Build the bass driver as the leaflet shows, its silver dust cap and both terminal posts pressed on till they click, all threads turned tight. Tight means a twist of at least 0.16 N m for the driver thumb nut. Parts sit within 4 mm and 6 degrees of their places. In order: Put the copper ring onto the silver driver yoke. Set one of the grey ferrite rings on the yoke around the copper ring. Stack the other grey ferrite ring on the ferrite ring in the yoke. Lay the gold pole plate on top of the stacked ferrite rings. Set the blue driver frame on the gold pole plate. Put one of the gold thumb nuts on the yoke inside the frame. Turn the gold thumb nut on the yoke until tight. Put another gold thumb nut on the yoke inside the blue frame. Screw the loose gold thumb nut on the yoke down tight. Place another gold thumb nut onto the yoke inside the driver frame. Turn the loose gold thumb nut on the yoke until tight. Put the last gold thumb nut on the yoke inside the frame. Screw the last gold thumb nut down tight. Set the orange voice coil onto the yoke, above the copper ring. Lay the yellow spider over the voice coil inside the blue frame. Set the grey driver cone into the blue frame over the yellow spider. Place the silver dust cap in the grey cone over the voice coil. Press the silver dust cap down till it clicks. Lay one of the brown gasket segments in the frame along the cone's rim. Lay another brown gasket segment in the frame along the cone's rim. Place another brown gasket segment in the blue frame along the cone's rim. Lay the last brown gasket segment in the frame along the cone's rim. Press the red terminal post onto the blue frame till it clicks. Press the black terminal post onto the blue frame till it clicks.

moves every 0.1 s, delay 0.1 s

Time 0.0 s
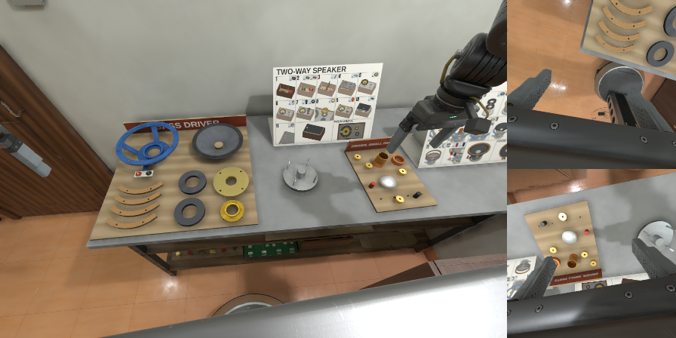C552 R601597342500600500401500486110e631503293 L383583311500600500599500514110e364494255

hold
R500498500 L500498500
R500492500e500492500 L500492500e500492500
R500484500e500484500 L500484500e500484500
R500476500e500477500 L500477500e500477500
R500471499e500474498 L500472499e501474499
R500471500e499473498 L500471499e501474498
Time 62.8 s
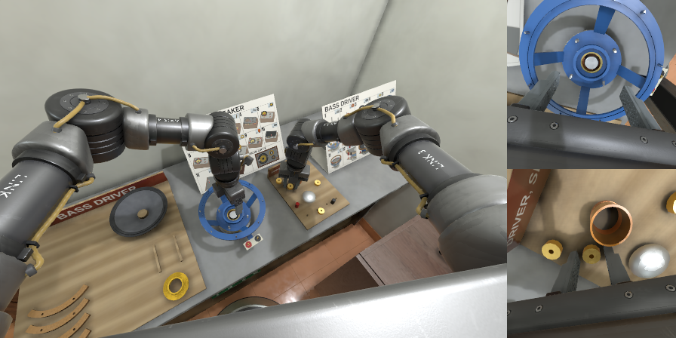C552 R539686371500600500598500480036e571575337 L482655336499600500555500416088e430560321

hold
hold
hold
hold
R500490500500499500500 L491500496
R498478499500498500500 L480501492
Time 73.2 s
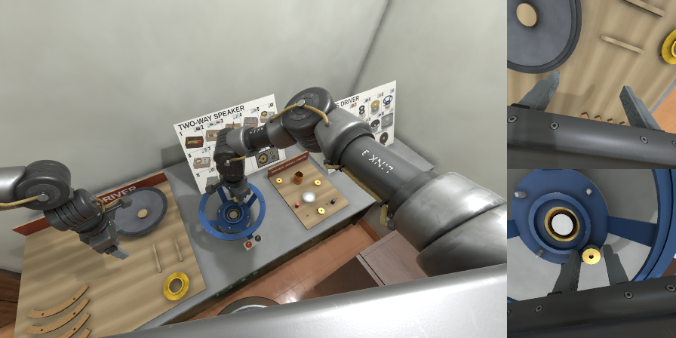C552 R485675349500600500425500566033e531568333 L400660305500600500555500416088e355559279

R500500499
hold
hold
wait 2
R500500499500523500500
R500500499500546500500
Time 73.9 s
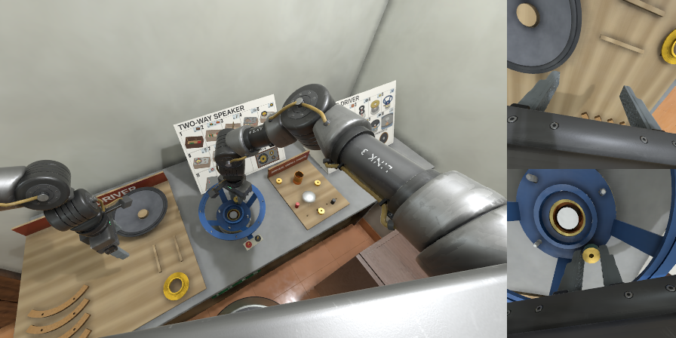C552 R485675349500600500417500556024e530566333 L400660305500600500555500416088e355559279

R499500499500561500500
R499500500500564501500
R499500500500564501500
R499500500500564501500
R499500500500563501500
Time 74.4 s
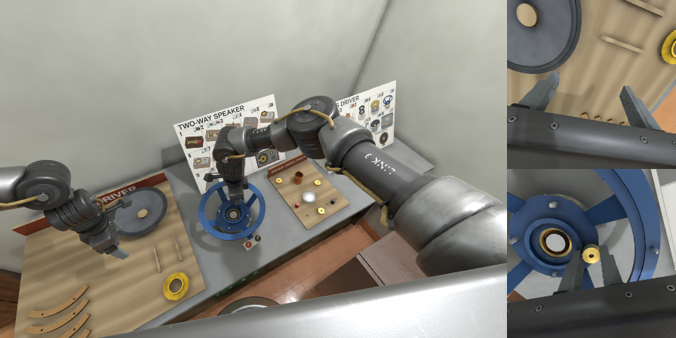C552 R485675349501600500493500600024e533573333 L400660305500600500555500416088e355559279

R499500500500564501500
R499500500500564500500
R499500500500563500500
R499500500500564500500
R500500500501563501500
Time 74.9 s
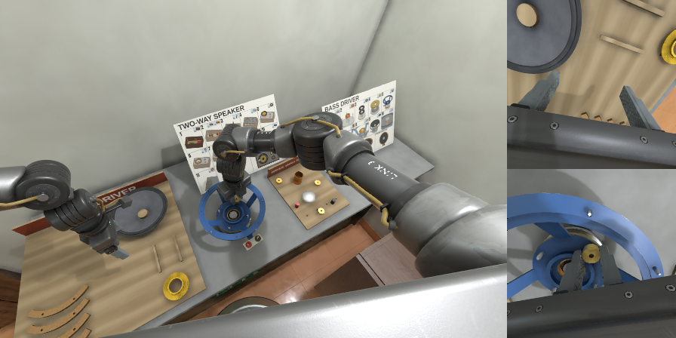C552 R485675349501600500582500557024e536581331 L400660305500600500555500416088e355559279

R500500500501565500500e503508498
R500500500500564500500e501501500
R500500500500563500500e498497501
R500500500500562500500e500500500
R500500500500563500500e500502499
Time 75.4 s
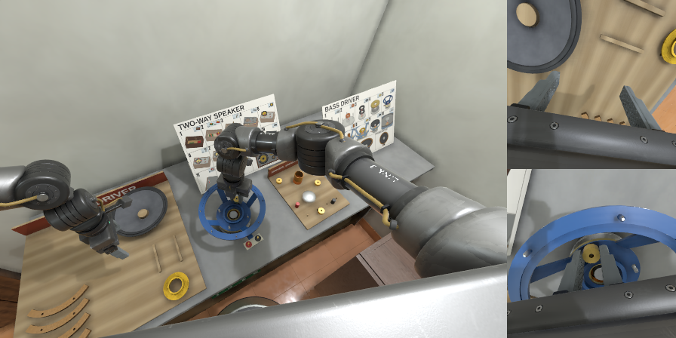C552 R485675349500600500590500457024e537583331 L400660305500600500555500416088e355559279

R500500500500564500500e499499500
R500500500500563500500
R500500500500563500500e501501500
R500500500500563500500e501499500
R500500500500563500500e500499500
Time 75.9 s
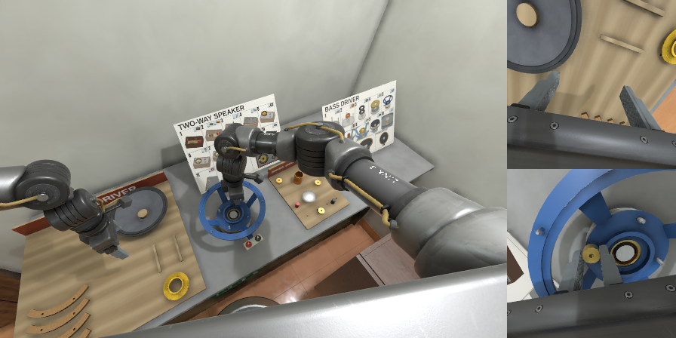C552 R485675349500600500509500400024e537584330 L400660305500600500555500416088e356559279

R500500500501563500500e501502499
R500500500501563500500e501500500
R500500500500563500500
R500500500500560500510
R500500499500543500500e502508497
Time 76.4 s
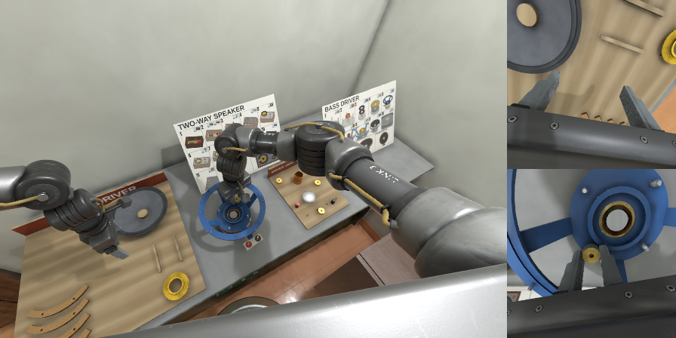C552 R485675349500600500418500443024e537584330 L400660305500600500555500416088e355559279

R501500499500523500500
R501500500500508500500
hold
hold
hold
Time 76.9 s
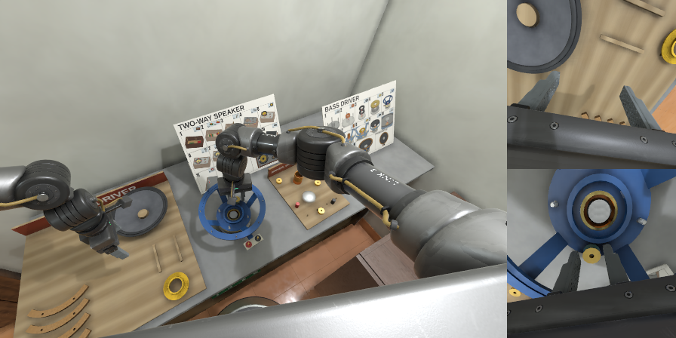C552 R485675349500600500402500480034e538587329 L400660305500600500555500416088e356559279

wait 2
R500500500500477500500e499492503
R500500500500454500500e497482506
R500499500500439500500
R500499500500438500500
R500499500500438500500
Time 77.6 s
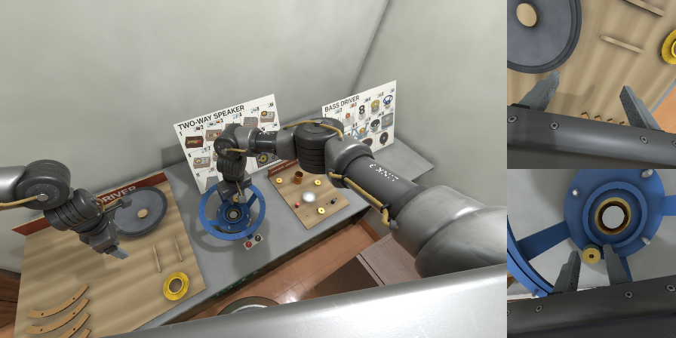C552 R485675349500600500422500437034e537582331 L400660305500600500555500416088e355558279

R500500500500437500500
R501500500500437500500
R501500500500438500500
R500499500500438500500
R499499499500437500500e491481502
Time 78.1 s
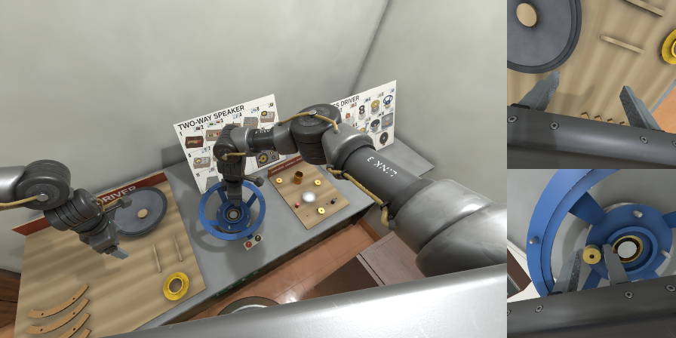C552 R485675349500600500515500401034e535575333 L400660305500600500555500416088e355559279

R500499500500438500500
R500499500500438500500
R500500500500438500500e496493500
R500500499500438500500e498498500
R501500500500437500500e502501500
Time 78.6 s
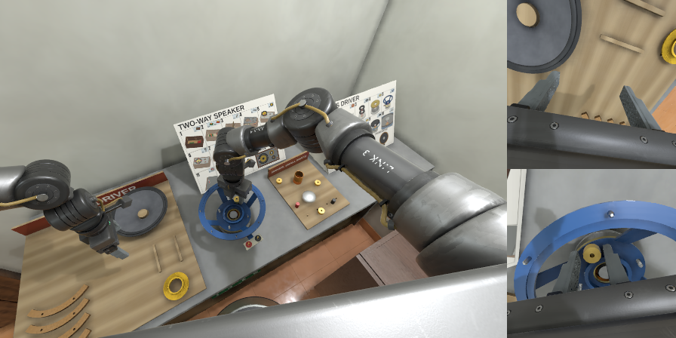C552 R485675349500600500593500463034e531568333 L400660305500600500555500416088e356558279

R501500500500438500500e501499500
R501500500500438500500e499501501
R500500500500437500500e499500500
R500499500500437500500e501500500
R500499500500438500500e500501500
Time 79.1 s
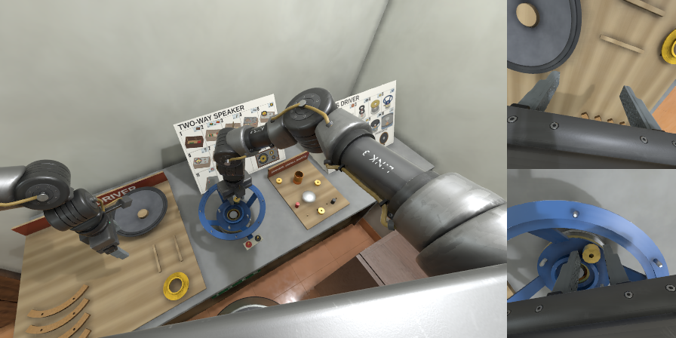C552 R485675349500600500579500562034e531568333 L400660305500600500555500416088e355559279

R501500500500438500500e499501501
R500500500500437500500e499499500
R500500500500437500500e500499500
R500500500500438500500e500500500
R500500500500437500500e500500500
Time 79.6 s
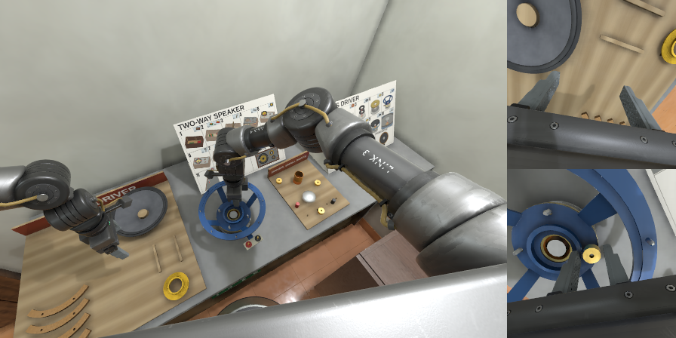C552 R485675349500600500487500599034e531568333 L400660305500600500555500416088e355559279

R500499500500441500466
R500499500500457500500
R500500500500477500500
R500500500500492500500
hold
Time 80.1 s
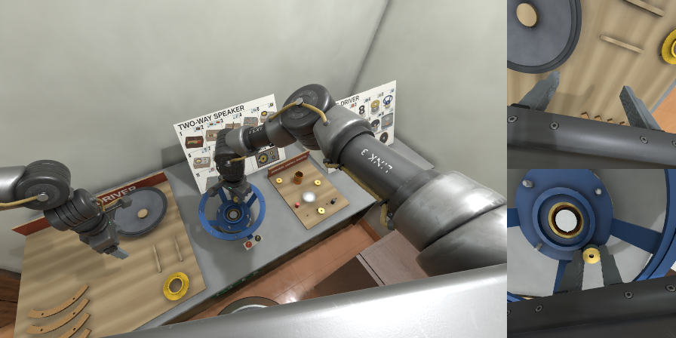C552 R485675349500600500420500560024e530566333 L400660305500600500555500416088e355559279

hold
hold
hold
R500500500500523500500
R500500500500546500500
R500500500500561500500
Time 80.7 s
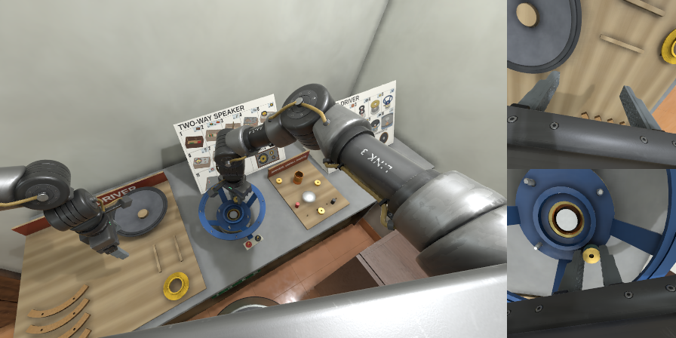C552 R485675349500600500424500565023e530566333 L400660305500600500555500416088e356559279

R500500500500562500500
R500500500500563500500
R500500500500562501500
R500500500500563501500
R500500500500562500500
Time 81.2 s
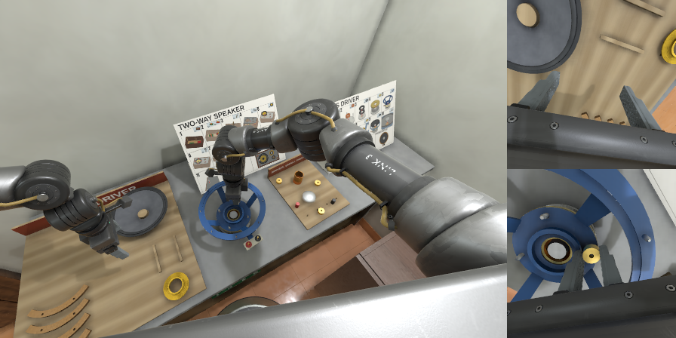C552 R485675349501600500516500599023e534574333 L400660305500600500555500416088e356559279

R500500500500562500500
R500500500500563500500
R500500500500562500500
R500500500500563500500
R500500500501562500500e502506498
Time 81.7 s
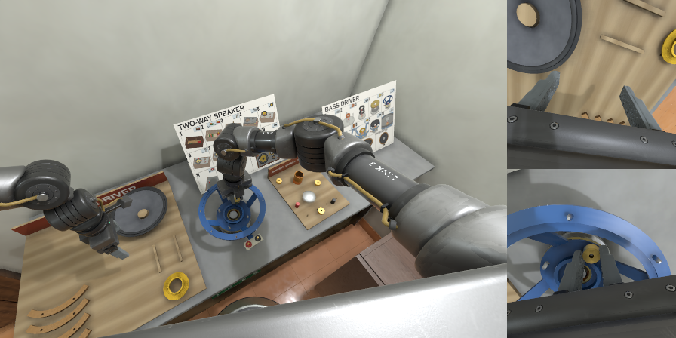C552 R485675349500600500593500537023e537582331 L400660305500600500555500416088e356559279

R500500500501562500500e501501500
R500500500500563500500e499498501
R500500500500563500500e500501500
R500500500500562500500e500502499
R500500500500562500500e500502499
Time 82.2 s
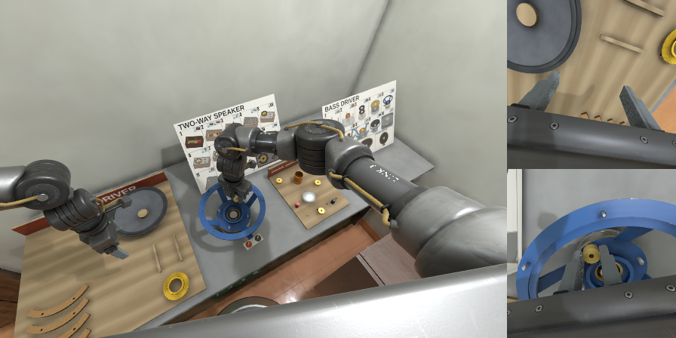C552 R485675349500600500578500438023e537583331 L400660305500600500555500416088e356558279

R500500500500563500500e500500500
R500500500500562500500e500499500
R500500500500562500500e500498501
R500500500500563500500e500500500
R500500500501563500500e500501500
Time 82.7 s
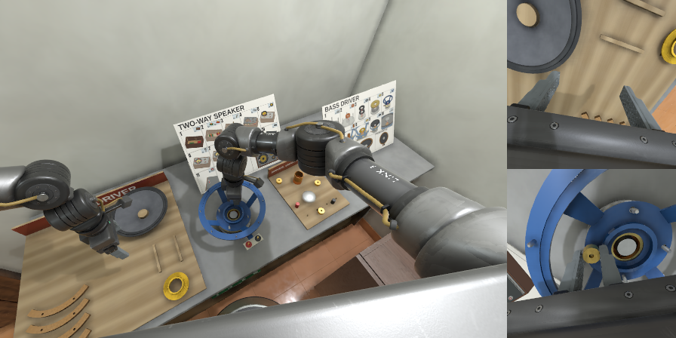C552 R485675349500600500488500401023e537584331 L400660305500600500555500416088e356559279

R500500500501563500500e500500500
R500500500500563500500
R500500500500560500510
R500500500500543500500
R500500500500523500500
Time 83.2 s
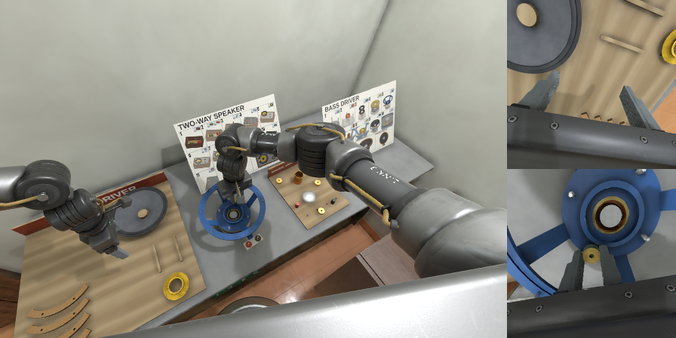C552 R485675349500600500408500460023e538586330 L400660305500600500555500416088e356559279

R500500500500508500500
hold
hold
hold
hold
R500500499500477500500e499492503
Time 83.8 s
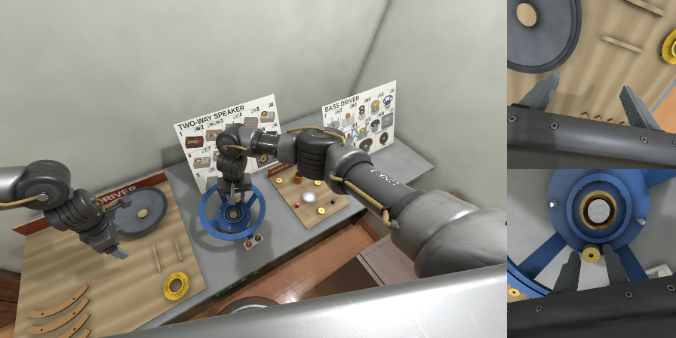C552 R485675349500600500402500480033e538587329 L400660305500600500555500416088e356559279

R500500499500454500500
R501500500500439500500
R501500500500437500500
R500499500500437500500
R500499500500438500500e494483504
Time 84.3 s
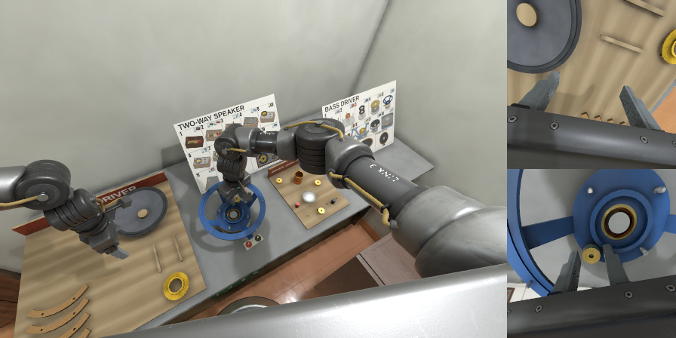C552 R485675349500600500438500422033e537582331 L400660305500600500555500416088e356559279

R500499500500438500500
R501500500500438500500
R500500500500438500500
R500499500500438500500
R500499500500438500500e491481502
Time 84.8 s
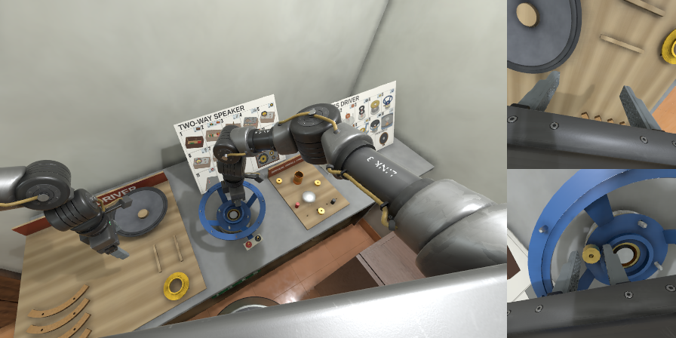C552 R485676349500600500535500406033e535575333 L400661305500600500555500416088e356559279

R501500500500438500500
R501500500500438500500e493487501
R500500500500438500500e497495500
R500500500500438500500e498498500
R500500500500437500500e499500500
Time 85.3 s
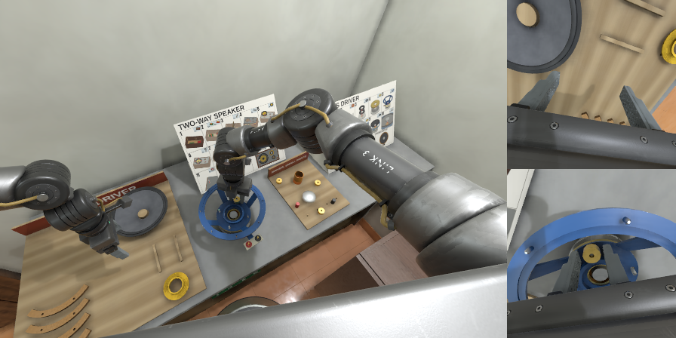C552 R485675349500600500598500482033e531568333 L400660305500600500555500416088e356559279

R500499500500438500500e500499500
R500499500500438500500e501500500
R501499500500437500500e502499500
R501500500500438500500e502499500
R500500500500437500500e501501500
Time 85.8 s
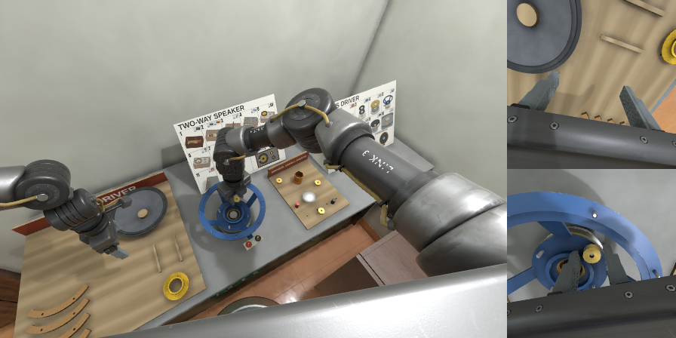C552 R485675349500600500565500576033e531568333 L400660305500600500555500416088e356559279

R500500500500438500500e500500500
R500500500500437500500e499499500
R500500500500438500500e500499500
R500500500500438500500e501500500
R500500500500440500467
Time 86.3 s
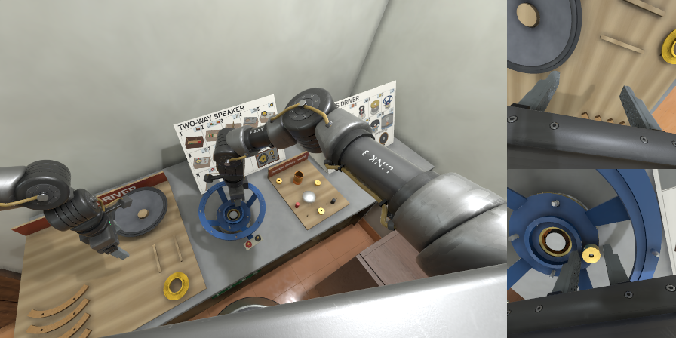C552 R485675349500600500468500595033e531568333 L400660305500600500555500416088e356559279

R501499500500458500500
R500499500500478500500
R500499500500492500500
hold
hold
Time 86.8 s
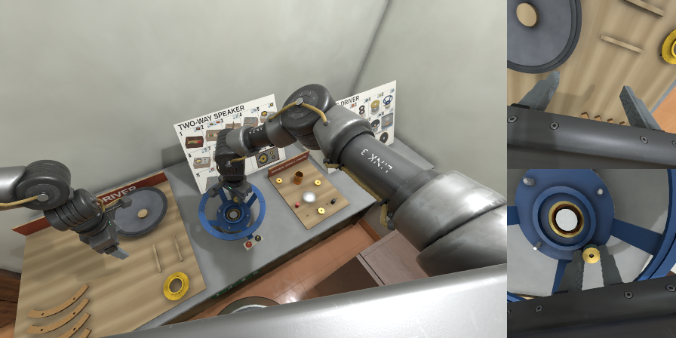C552 R485675349500600500419500559024e530566333 L400660305500600500555500416088e356559279

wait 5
R500498500
hold
hold
R500498500500523500500
R500498500500546500500
R500498500500561500500
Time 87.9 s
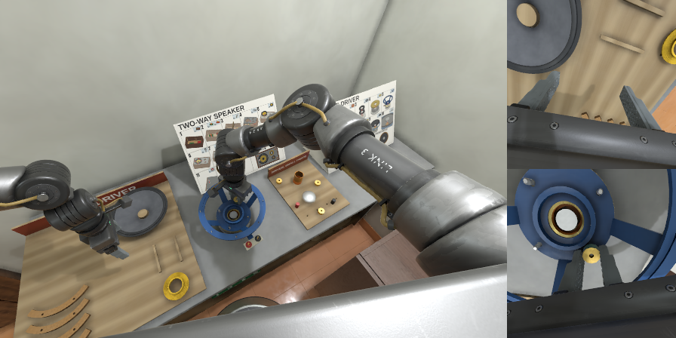C552 R485675349500600500424500565024e530566333 L400660305500600500555500416088e356559279

R500498500500562500500
R500498500500563500500
R500498500500562501500
R500498500500562501500
R500498500500562501500
